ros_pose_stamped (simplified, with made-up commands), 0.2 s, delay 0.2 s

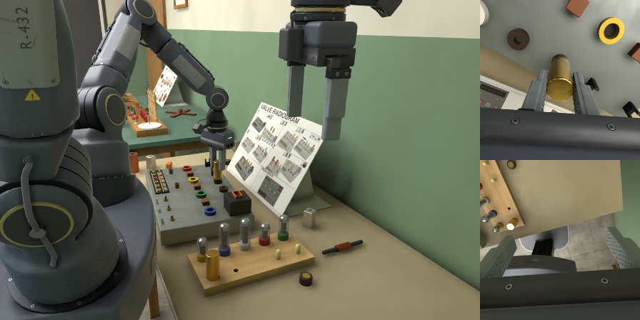R 402 -191 424, 0 0 -100, 0 -100 0, 110. L 378 443 112, 0 0 -100, -56 83 0, 29. Base. Camera 205 -620 538, 21 91 -35, 97 -22 1
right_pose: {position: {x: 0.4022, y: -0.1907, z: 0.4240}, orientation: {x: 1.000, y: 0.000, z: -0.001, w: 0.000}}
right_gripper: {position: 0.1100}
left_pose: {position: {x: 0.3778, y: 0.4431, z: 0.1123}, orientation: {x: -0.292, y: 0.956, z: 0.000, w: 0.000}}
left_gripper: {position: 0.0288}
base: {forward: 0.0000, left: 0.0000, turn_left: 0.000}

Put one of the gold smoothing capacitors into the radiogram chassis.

right_pose: {position: {x: 0.4022, y: -0.1907, z: 0.4239}, orientation: {x: 1.000, y: 0.000, z: -0.001, w: 0.000}}
left_pose: {position: {x: 0.3777, y: 0.4429, z: 0.1114}, orientation: {x: -0.290, y: 0.957, z: 0.000, w: -0.001}}
left_gripper: {position: 0.0438}
base: {forward: 0.0001, left: 0.0000, turn_left: 0.000}
